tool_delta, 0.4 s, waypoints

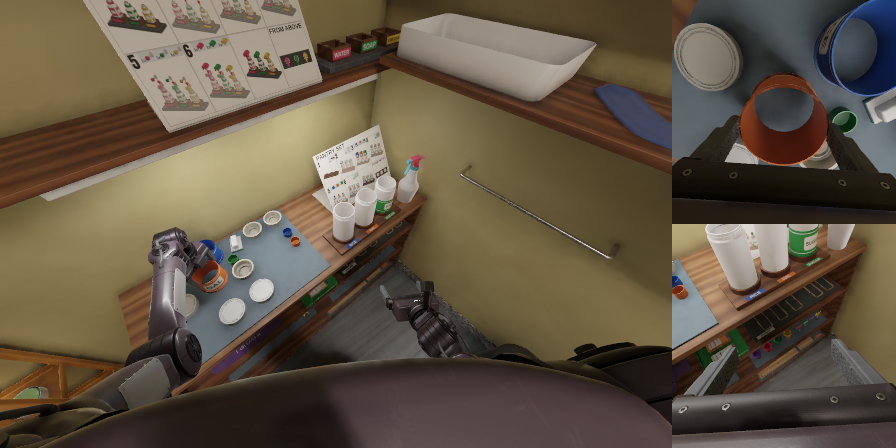R 200 663 258, -9 62 78, 99 0 12, 104. L -476 752 353, -1 100 1, 25 -1 97, 95. Base. Head -7 53. Camera 1649, 0 80 60, 100 0 0

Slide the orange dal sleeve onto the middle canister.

R499500499500500500500 L472490413483514486497 B500500500
